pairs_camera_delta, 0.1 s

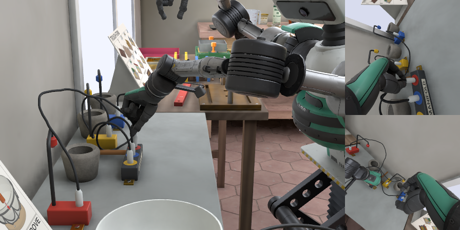R -2 -271 1248, 0 95 31, -98 6 -17, 16, tips 15 25 124, 16 68 126, 6 44 74, -10 41 66, -21 39 60. L -102 43 1220, -40 91 13, 37 29 -88, 0, tips 11 -41 123, 17 -53 125, 6 -44 64, -10 -41 57, -21 -40 52. Base. Camera 1343, -1 -95 -30

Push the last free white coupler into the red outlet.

R: position x=-1 y=+0 z=+0 rotation rx=+0.0 ry=+0.0 rz=-0.1 grip=-1 thumb thumb_x=+0 thumb_y=+0 thumb_z=+0 index index_x=-1 index_y=+0 index_z=+0 middle middle_x=+0 middle_y=+0 middle_z=+0 ring ring_x=+0 ring_y=-1 ring_z=-1 little little_x=+0 little_y=+0 little_z=+0 | L: position x=+0 y=+9 z=+1 rotation rx=-0.5 ry=+0.1 rz=-0.6 thumb thumb_x=+7 thumb_y=-27 thumb_z=-13 index index_x=+5 index_y=+26 index_z=-14 middle middle_x=+0 middle_y=-1 middle_z=-2 ring ring_x=+0 ring_y=+0 ring_z=+0 little little_x=+0 little_y=+0 little_z=-1 | base forward=+0 left=+0 turn_left=+0.0
